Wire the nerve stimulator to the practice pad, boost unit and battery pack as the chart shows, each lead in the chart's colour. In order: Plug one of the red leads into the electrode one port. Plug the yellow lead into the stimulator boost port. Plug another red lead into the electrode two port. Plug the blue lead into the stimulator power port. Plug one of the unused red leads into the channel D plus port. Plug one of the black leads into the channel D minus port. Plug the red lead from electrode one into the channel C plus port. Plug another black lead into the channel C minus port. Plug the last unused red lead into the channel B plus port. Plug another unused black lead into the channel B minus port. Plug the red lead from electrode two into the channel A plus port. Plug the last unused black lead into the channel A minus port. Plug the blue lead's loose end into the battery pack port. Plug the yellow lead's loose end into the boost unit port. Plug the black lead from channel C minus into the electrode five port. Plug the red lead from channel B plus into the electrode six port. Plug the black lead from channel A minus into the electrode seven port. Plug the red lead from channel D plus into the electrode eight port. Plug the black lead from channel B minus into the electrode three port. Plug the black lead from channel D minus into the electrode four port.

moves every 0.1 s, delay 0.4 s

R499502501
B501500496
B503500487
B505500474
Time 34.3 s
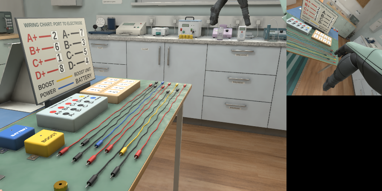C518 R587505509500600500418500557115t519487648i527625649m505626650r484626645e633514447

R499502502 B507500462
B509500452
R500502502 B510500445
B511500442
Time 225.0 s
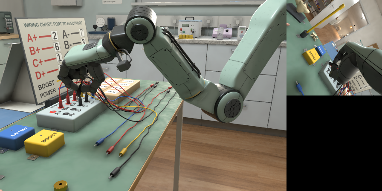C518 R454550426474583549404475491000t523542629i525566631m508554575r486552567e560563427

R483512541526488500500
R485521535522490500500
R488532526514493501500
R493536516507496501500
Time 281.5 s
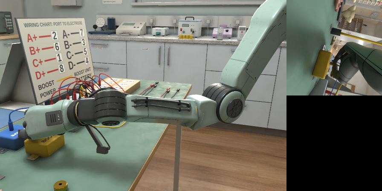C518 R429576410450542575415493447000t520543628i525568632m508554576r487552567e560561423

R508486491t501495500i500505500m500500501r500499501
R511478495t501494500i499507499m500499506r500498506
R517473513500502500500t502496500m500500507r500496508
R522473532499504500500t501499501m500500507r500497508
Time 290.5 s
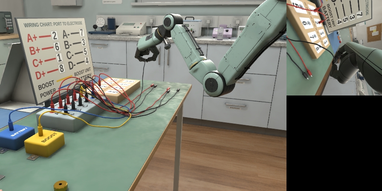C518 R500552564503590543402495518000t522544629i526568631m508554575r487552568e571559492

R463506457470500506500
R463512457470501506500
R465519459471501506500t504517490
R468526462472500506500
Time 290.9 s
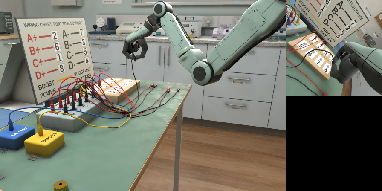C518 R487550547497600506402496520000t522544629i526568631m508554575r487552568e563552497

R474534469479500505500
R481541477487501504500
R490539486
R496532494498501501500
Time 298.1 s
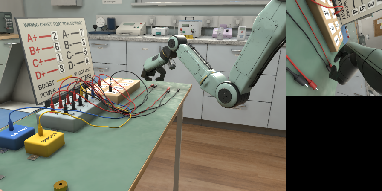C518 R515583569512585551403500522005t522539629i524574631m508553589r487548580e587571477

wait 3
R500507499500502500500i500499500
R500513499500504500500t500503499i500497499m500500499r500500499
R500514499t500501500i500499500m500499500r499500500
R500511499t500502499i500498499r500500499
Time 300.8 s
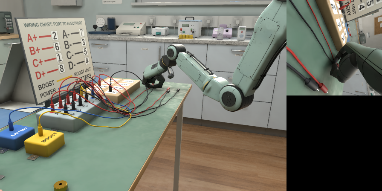C518 R515590568513585551403500526000t522549628i525564629m508552586r487549576e589573474

R497499478m500501498
R496503480r500501499
R498505486t501505498i501496498m500501498r500501499
R499504492m500501497r500501498
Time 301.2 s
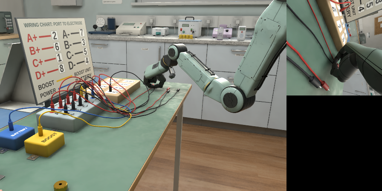C518 R516589562513585551403500526000t522549628i525564630m508552581r487549572e590574471

Rr500501497
Rt501505497m500500497
Rm500500498r500501498
hold
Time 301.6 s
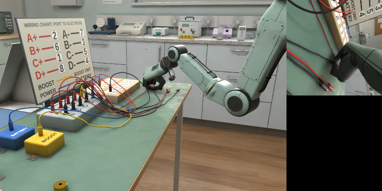C518 R516590557514585551403500526000t522549629i525564630m508553579r487550570e592575467

hold
hold
Rt500504498i500496498r500500501
Rt500498499i499502499m500499505r500498505
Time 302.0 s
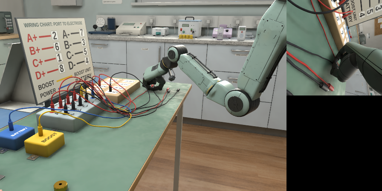C518 R515590557514585551403500526000t522549629i525564630m508554576r487552568e592575467

Rt500491500i499509500m500499510r500499506
Rt500487502i498512501m500499507r500497509
Rt500490501i499509501r500498508
Rm500500503
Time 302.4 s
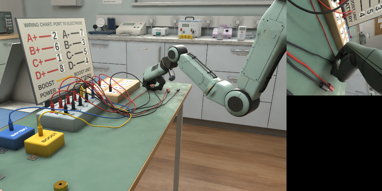C518 R515590557514585551403500526000t522549628i525564630m508553577r487551569e592575467

Ri500502500m500500505
hold
R500500500
R500499499
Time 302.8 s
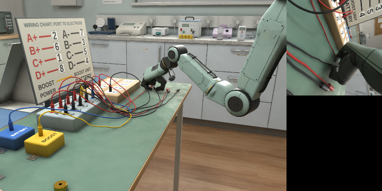C518 R515590557514585551403500526008t522537629i524576631m508552585r487548579e592575467

R500497499
R500494500
R499489503502499500500
R499483510505497500500
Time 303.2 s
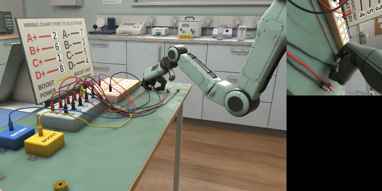C518 R516590557514585551403500526009t522537629i524577631m508552589r487548580e592575467

R500481518510493500500
R500485526516488500500
R499491530519486499500
R499498531520485499500
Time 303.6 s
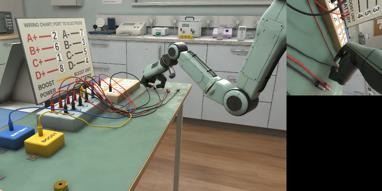C518 R515584559512583554403499524009t522537629i524577631m508552589r487548580e591574469

R500506527518487500500
R501516517513492500500
R500517508507495500500
R500510502
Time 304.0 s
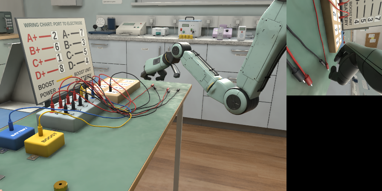C518 R514579573500566575400497503009t522537629i524577631m508552589r487548580e593574470

hold
hold
hold
hold
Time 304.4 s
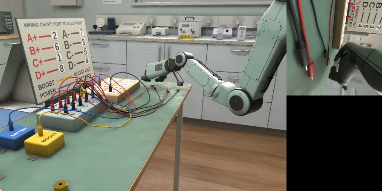C518 R514584578493556582400497494009t522537629i524577631m508552589r487548580e595575469

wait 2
R499504500501504500500
R498506500501506500500
R498507499500505500500
R499508499500504500500
R499511499
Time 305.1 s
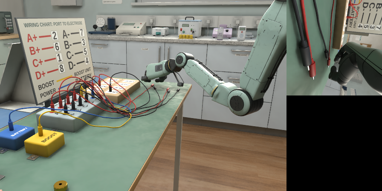C518 R514585578496556583400496498009t522537629i524577631m508552589r487548580e595575468

R500512499
R500510500
R500507500
R500505500
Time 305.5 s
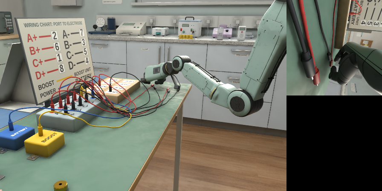C518 R514588578500556583400496502009t522537629i524576631m508552589r487548580e595575467

R500505500
Ri500499500
Rt502500500
Rt502501500i500498500
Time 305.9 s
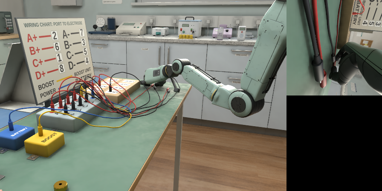C518 R514589578500555583400496502009t521536628i523576630m508552589r487548580e596576466

R500505500t501504500i500495500
hold
Ri501495500
R501506500i501494500
hold
Rt501502500i501494499
Rt501503500i501494499
Rt500503500i501494499
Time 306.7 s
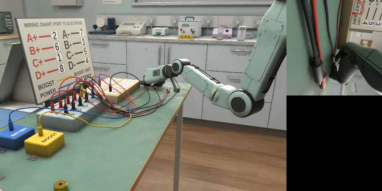C518 R513589578499555583400496502003t522540628i524573631m508552589r487548580e596576467

Rt500503500i501494499
Rt501502499i501496498
Rt501508495i502490494m500500497r500500497
Rt502514492i503484490m500499496r500500496
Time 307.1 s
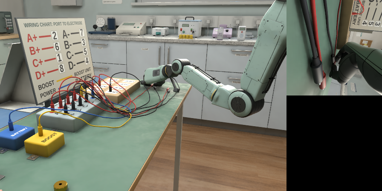C518 R513589578499555583400495502000t522542628i524571631m508552589r487548580e596576467

Rt502515492i503484491
Ri503483491m500500496r500500496
Rt503515492m500500496
Rt503515492m500500496r500500497
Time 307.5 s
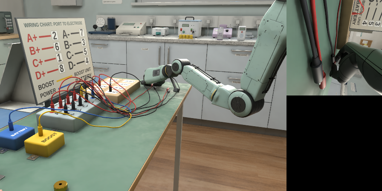C518 R513589578499555583400496502000t522544628i524569630m508552588r487548578e596576467

Rm500500496r500501497
hold
Rm500500497r500501497
Rt504516491m500501497r500501497
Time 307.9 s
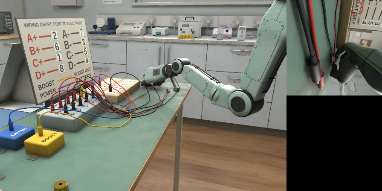C518 R513589578499555583400495502000t522544628i528569630m508552582r487548573e595575467

hold
hold
Rm500501499r500502499
hold
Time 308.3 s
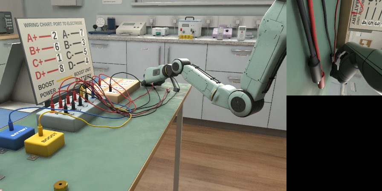C518 R513589578499555583400495502000t522544628i528569631m508552578r487550569e595575467

hold
R501507498
R501497496
R500484492
R494467488498501500500t505514492i499485491
R487458483494502502500t505513493i499486492
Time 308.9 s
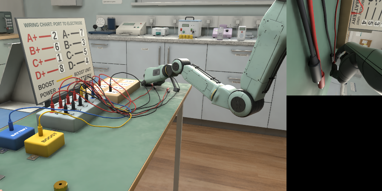C518 R513589578499555583400495502000t522544628i528569631m508554576r487552567e595575467

R481458481486504504500t505514492
R478461480478506506500t503516491i499484491
R475463479473507508500t503517490i498484490
R474466479472507509500
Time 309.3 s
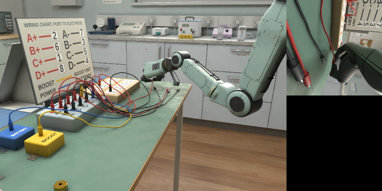C518 R510574572500561579400494505000t524544628i529568631m508554576r487552567e593575468

R474470479473507508500t504517490i501484491
R474476479473507508500
R475483480472507509500
R476490480472507509500
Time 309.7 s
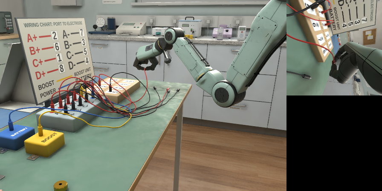C518 R501561563499584555402488517000t524544629i524568631m508554576r487552567e579568481

R476496481473507508500
R476501481473507508500
R477506482473507509500
R478511482474507509500
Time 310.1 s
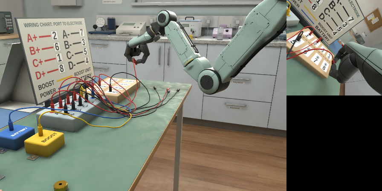C518 R488554551490599512407487535000t524544629i525568631m508554576r487552567e569559491

R478517482474507509500
R479522482475507509500
R482530484483505507500
R485537486492503504500
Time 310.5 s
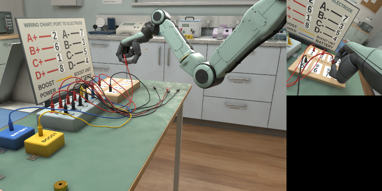C518 R479556542480596479412492547000t524544629i525568631m508554576r487552567e567556494

R491534491
R498527497
R500516500
R500507500500500500500t502514492i502489494m500501499
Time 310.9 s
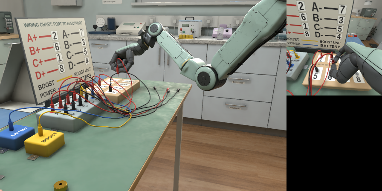C518 R470567534470585456416498555000t524544629i525568631m508554576r487552567e569559490

R500502499t501509494i500493496r500500499
Rt501508495i500494497
hold
hold
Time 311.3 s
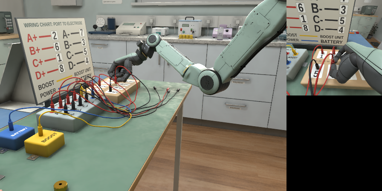C518 R470575534470584456416498555000t525544629i526568631m508554576r487552567e571561488

hold
R501502500500500503500
R503503501499500505500t501507496i501495498r500500501
R502503501t501506496
R501504501i501496498
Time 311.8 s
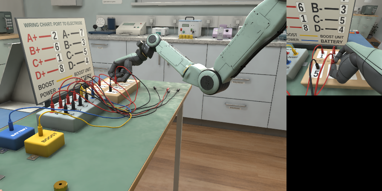C518 R470575534470584456416498555000t524544628i524568631m508555575r487552567e571561488

R500505500t500506497m500499501
R500505499t500505497
R500504499
R500504500i500496498
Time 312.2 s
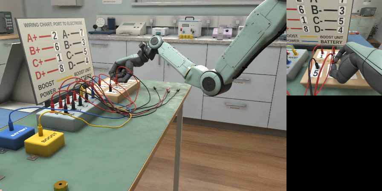C518 R470575534466583455416495555000t524544628i525568631m508555575r487552567e573562488

R500504500
Rt501505498i501495498
hold
hold
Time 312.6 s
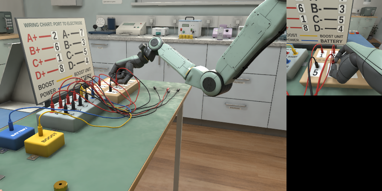C518 R470577534466583455416495555000t524544628i525568631m508554576r487552567e573563487

hold
Rt500506498i501494497
R501502500t500507497i501493496
R501503500t500508497i501492496
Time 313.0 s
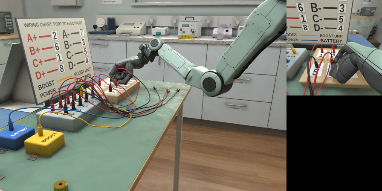C518 R470577534466583455417495555000t524544627i525568631m508554576r487552567e573563487

R501504500t500509496i501490495
R500504500t501510495i502489494
R500505500
R500506500
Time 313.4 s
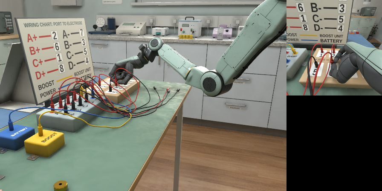C518 R470577534466583455417495555000t524545628i525568631m508554576r487552567e573563487

R500506499
R500505499
hold
hold
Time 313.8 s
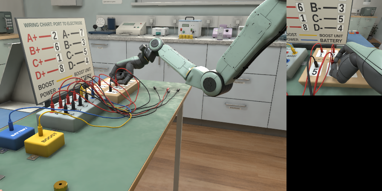C518 R471578534466583455416495555000t524545628i524568631m508554576r487552567e573563487

R500502499t500505498i501494497
R500500500t500501500i500499500
Rt500499500i500501500
R500499500
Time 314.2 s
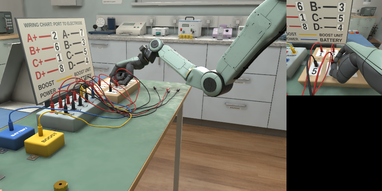C518 R471579534466583455417495555000t524545627i524568631m508554576r487552567e573563487

R500499500501500499500t500498500i500502500
R499499499501500497500t500498500i500502500m500500501r500500501
R498498498502500496500t499494500i499506499m500499506r500498505
R498497498502500496500m500500507r500497508
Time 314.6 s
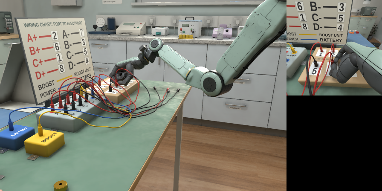C518 R471578535466583455416495555000t524545628i524569631m508554576r487552567e573563487

R497498496502500496500t499496501m500500507r500497508
R496499495t499498501m499500507r500499506
R497500496m499499506r500500504
R498501498500500499500m500500503
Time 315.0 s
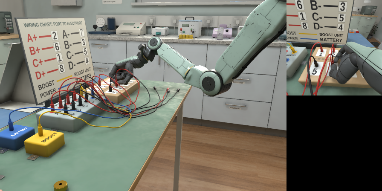C518 R470578534470585457416498555003t524540628i524573631m508553580r487550571e571562488

Rm500500502
Rr500500501
R500501499
hold
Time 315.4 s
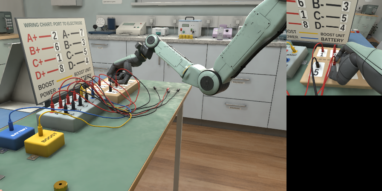C518 R469577533472586458416500555007t523537629i524576631m508552588r487549579e570561487

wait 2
Rt500503500i501497500
Rt500504500i501495500
hold
Rt500503500i500495500
R500501499i500495500
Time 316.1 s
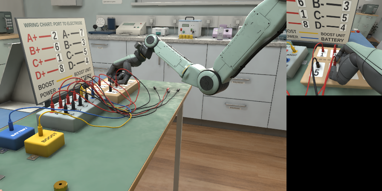C518 R469577533473587458416500555007t523538629i524575631m508552589r487549580e570561487

Rt500497500i500498500
Rt500505497i501493497m500500499r500500499
Rt501513494i502488493m500500496r500500496
Rt502519491i503484490
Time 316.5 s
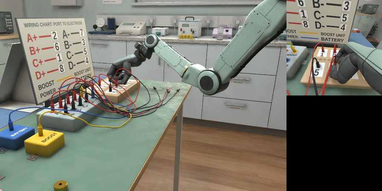C518 R469577533473587458416500555000t523541629i524569631m508552589r487549580e570561487

Rm500500496r500500496
Ri503483490m500500496r500500497
R500501500m500500496r500500497
R500502500m500500496r500500497
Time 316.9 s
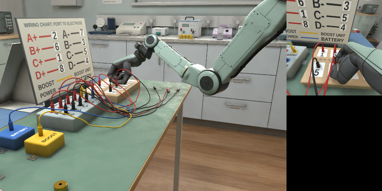C518 R469577533473587458416500555000t522542628i525568631m508552586r487549576e570561487

Rm500500496r500501497
R500504500
R500505500m500500497r500501497
R500506500
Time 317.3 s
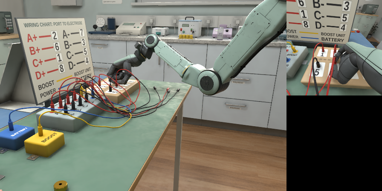C518 R469577532473587458416500555000t520543628i526568631m508553581r487549573e570561487

Rm500501498r500501498
R500506500
Rr500502499
hold
